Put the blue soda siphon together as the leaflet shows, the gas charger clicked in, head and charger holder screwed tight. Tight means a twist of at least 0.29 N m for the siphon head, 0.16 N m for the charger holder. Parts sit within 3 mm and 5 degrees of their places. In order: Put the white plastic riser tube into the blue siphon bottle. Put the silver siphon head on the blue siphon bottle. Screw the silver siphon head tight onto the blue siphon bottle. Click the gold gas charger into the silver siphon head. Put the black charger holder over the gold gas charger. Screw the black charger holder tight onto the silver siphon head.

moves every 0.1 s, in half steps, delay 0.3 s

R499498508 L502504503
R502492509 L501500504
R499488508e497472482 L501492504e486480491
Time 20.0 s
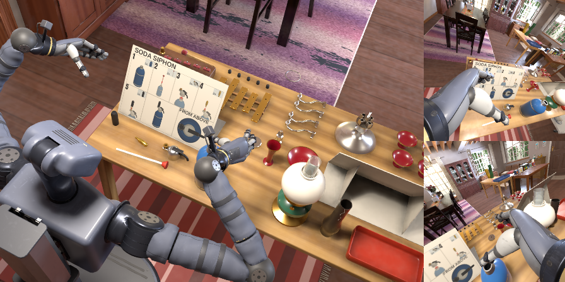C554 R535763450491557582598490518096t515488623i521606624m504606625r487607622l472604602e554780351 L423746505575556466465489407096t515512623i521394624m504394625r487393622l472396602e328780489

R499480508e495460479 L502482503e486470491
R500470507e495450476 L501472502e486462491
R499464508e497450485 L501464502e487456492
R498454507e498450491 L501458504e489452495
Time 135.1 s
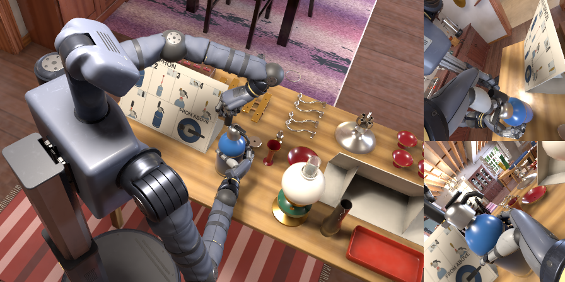C554 R544811472467513594594499533093t516489623i521597625m504597625r488596622l473592608e514785347 L536770480499600500600501509020t514471624i524438625m506435625r490457556l478458551e487709489

L500504500500436500500t500503500i500497500m500497500
L499504502500408500500i500497500m500499500
L500504504500398500500
L498502503498396499500i500498500r500500502l500501501
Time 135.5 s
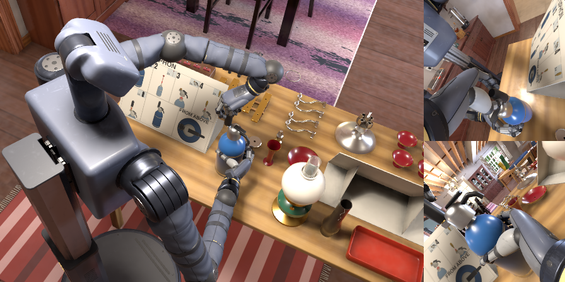C554 R544811472467513593594499533093t516489623i521597625m504597625r488596622l473592608e514785347 L536770479499600500594500535026t514474624i524435625m505432625r490458556l478458551e485711491

L499504502498396499500i500498500m501499500l500501504e426500592
Rr500496501l499501500 L499502502500396500500t500501500r500502506l500501503
L500502500500396500500r500501504l501501505e417488579
L500502500499396497500i500499500
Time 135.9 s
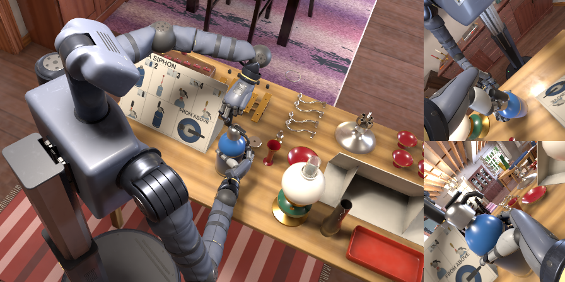C554 R544811472467513594594499533093t516489623i521597625m504597625r488596622l473592608e514786347 L536770480499600501533499594029t514475624i524432625m506431625r490458558l478459553e474714507

Rm500491500l500498501e498498499 L499504502499396497500r500500502l500500503e417468560
L499504502498402499500r500500502l500500502
L500502500498414499500r500500502
L502502501499424497500r500500502e471432511
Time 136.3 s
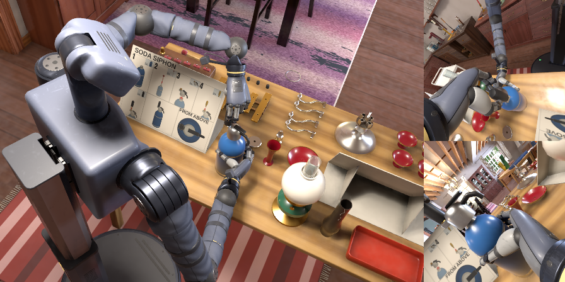C554 R544811472467513594594499533093t516489623i521597625m504597625r488596622l473593608e514785347 L535770479499600501457499590030t514476624i524431625m506430625r490459562l478460557e456710522

L502502501501432498500r500500502l501500501
L500502500500442500500
L500504500500448500500
L500504500500450500500r500501501l500501501
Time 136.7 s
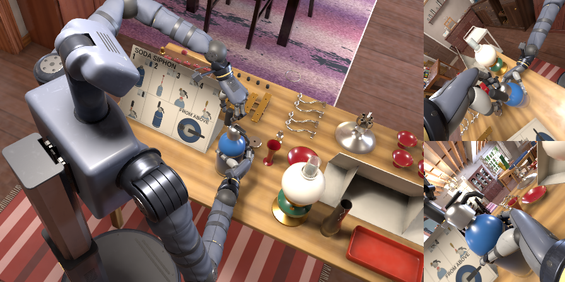C554 R544811472467513594594499533093t516489623i521597625m504597625r488596622l473593608e514786347 L536770479499600501419499558030t514476624i524430625m506430625r490459565l478460558e449697525

L500504500499450502500e505468487
L500504500499444502500e498520508
L502504504500436500500e497548517
L504502505501432498500e508552509
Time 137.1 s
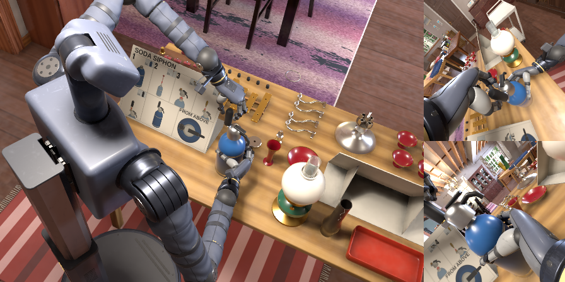C554 R544811472467513594594499533093t516489623i521597625m504597626r488596622l473593608e514786347 L535770479499600500403499524030t514476624i524430625m506430625r490460566l479461560e451685520

L503502502501418498500
L504504500500404500500
L504504500500398500500
L503504502502396501500e572502442
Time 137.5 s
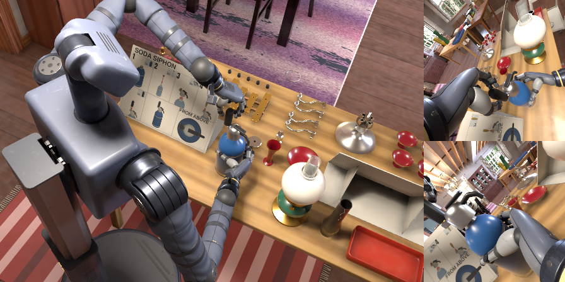C554 R544811472467513594594499533093t516489623i521597625m504597626r488596622l473593608e514786347 L536770479499600500404499471030t514476624i524430625m506430625r490460566l478461560e454696522

L501504503502396501500
L502504501501396503500e565504436
L502504501501396503500e562506432
L502502501501396503500
